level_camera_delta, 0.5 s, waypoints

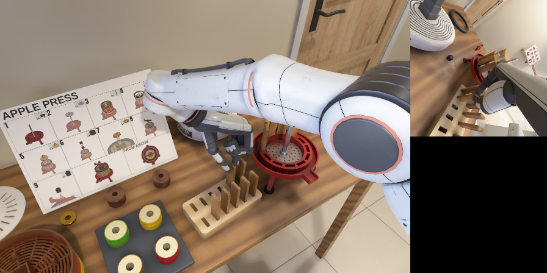R 69 590 511, 21 93 -30, 82 0 58, 0, tips 22 56 176, 23 79 178, 9 61 100, -14 57 89, -30 56 80. Base. Camera 711, 0 69 72, 100 0 0

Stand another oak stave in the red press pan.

R505400510501501499500t502517494i503482493m500500493r500501493l500502494 B500500500
